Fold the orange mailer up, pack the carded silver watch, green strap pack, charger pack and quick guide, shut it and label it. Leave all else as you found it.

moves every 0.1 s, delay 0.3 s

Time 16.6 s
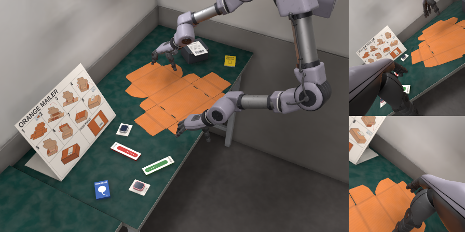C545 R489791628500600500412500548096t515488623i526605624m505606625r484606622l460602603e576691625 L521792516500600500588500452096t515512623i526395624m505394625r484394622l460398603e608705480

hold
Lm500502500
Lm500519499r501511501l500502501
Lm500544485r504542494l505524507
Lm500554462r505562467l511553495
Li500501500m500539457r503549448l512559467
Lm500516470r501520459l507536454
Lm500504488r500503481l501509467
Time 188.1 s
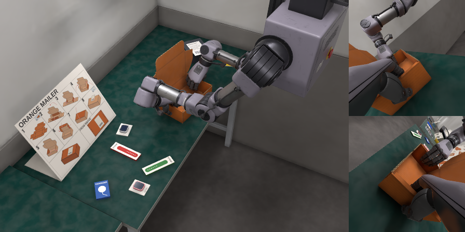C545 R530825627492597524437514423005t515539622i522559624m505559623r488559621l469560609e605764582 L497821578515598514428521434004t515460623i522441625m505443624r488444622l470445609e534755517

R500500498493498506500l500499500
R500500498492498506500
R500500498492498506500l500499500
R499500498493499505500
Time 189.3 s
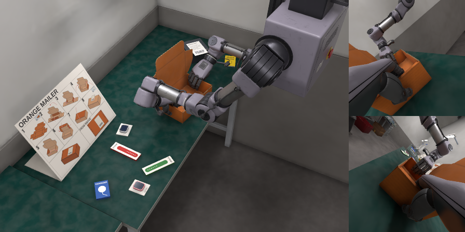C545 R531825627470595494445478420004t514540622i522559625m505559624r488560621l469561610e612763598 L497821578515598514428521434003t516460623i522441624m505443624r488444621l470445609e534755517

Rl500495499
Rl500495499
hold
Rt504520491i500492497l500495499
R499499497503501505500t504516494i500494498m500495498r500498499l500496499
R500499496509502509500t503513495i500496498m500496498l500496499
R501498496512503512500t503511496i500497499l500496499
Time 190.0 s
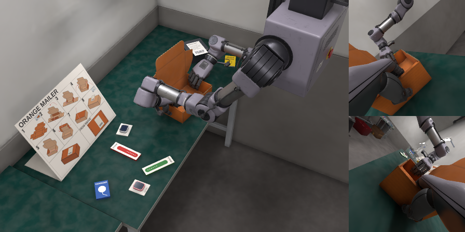C545 R531825627470595493445476420004t515540622i522559625m505559624r488560621l469561610e612762599 L497821578515598514428521434003t516460623i522441625m505443624r488444621l470445609e534755517

R501498496512503512500t502510497i500498499m500497498r500499500l500496499
R501499497513503512500t502509497i501498499l500496499
R501499497513503512500t501509497i501498499l500497499
R501500498512503511500i501499500m500498499
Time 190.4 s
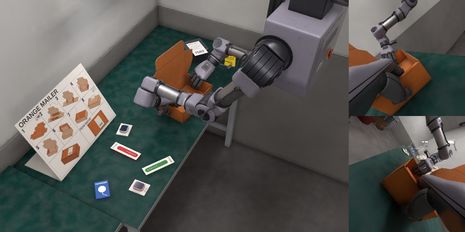C545 R530824627456589511446483418005t516539623i522559624m505559624r488560621l469561610e619766592 L497821578515598515428521434003t516460623i522441624m505443624r488444621l470445609e534755517

R501501498511502510500t500509497i501499500 Lt501477490i499515494m500508496r500502500
R500504499507501507500t500508497l500498499
R500508499503501503500t499509497i500498499m500497498
R501511499m500497499l500499500 Lt502477490r500503499
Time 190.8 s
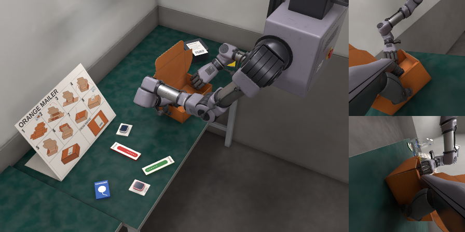C545 R530824627446580525445489417006t517539623i522560625m505559624r488560621l469561609e626767585 L497821578515598515428521434003t516460623i522441625m505443624r488444622l470445609e534755517

R501515499l500499500
R501515499t500509497i500495499m500498500l499500500
hold
hold
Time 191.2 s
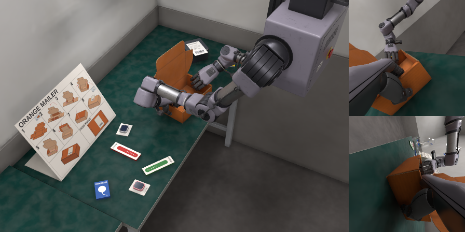C545 R530825627445579526444489418005t516539623i522560624m505559624r488560621l469561609e626767585 L497821578515598514428521434004t516460623i522441625m505443624r488444622l470445609e534755517

R501512498t501507498i500496499 L502504498t501480492i499513495m500507497l500501500
R500509498t500503499i500499500m500499500 L502503498t500491497i500505498m500503499r500501500
R500507497t500499500i500501500m500501500r500501500 L502502498t500500499i500499500m500499500r500499500l500500499
R499504497l500501500 L502501498t500501500l500499500
R499502497i500501500m500501500 L502500498m500499500r500499500
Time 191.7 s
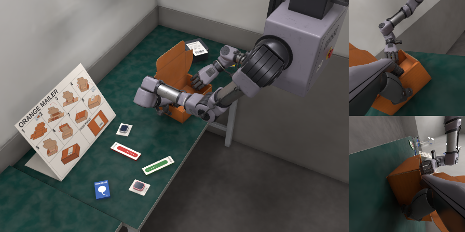C545 R530825627446580526444489418005t515539623i522559625m505560624r488560621l469562609e626767584 L497821578515598514428521434004t516461623i522441625m505443624r488444622l470445609e534755517

R499500497t500500499i500501500m500502500r500502500l500502500 L501499498i500499500m500499500r500499500l500498500
R499498497t500499500i500503500m500503500r500503500l499503500 L501498499t500501500i500498500m500498500r500497500l499497500
R499494497501500501500t500493500i501507500m500506500r499507500l499506500 L500495499500499500500t500507500i501493500m500494500r499493500l499494500
R503480497496500496500t500486501i501510501m500509501r499509500l498509500 L500480500499494501500t500513500i501490500m500490500r499487500l498490501
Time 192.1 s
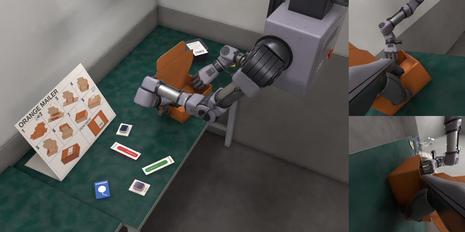C545 R530825627445579526445489418009t516536623i522560625m505561624r488561621l469562609e626768584 L498821578515598514428521434008t515463623i522439625m505441624r488443622l470444609e535756517

R507467497490500490500t500486501i501508501m500508501r499508500 L499464499498489501500t500515501i501490501m500489501r499490499l497487500
R510460497487500487500t500492501i500505500 L499456493498486501500t500509501r499492500l498491500
R510460497487500486500i500502500 L498457485499485501500i500498500l499494500
R512467499487502486500m500501500l500501500 L498462472499485500500i500501500
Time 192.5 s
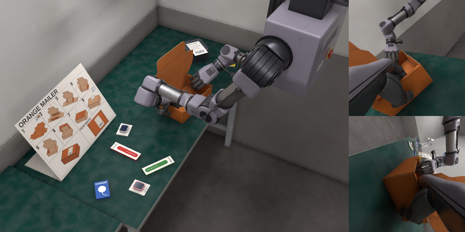C545 R531817625450584521444487418031t515524624i523570625m505570625r487571621l467571609e626767584 L498813577513598514433519428030t515476624i523429625m505431625r487432622l468433609e540758515

R515472503487505486500 L499467463499486500500r500499500
R518479506487506487500 L500481474500491499500
R519480508488507487500
R518483509488507488500 Lt500499500
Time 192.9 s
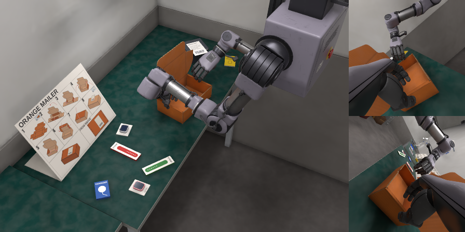C545 R536804624465593508440484422036t515521624i523572625m505572625r487572621l467573609e626767590 L497797569509599515448517416037t515479625i523427625m505428625r487428622l467427609e547764503

R516485508489507489500
R511491504493505493500
R505496502496502496500 L500500499
R502499500
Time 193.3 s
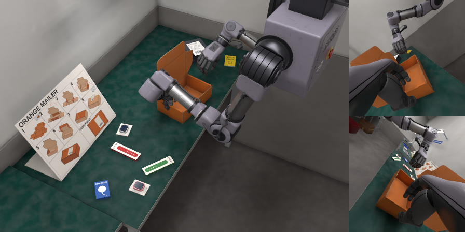C545 R545796626482598493429482432036t515521624i523572625m505572625r487572621l466573609e630764599 L497794565509598516453518414036t515479625i523428626m505428625r487427622l466427609e547764500

hold
hold
hold
hold
